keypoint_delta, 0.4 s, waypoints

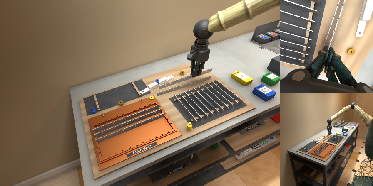R 249 551 726, -1 100 0, -37 0 93, 2. Base. Camera 1490, -6 68 73, 100 9 0

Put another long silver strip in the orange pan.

R400483392499501503502501494 B500500500
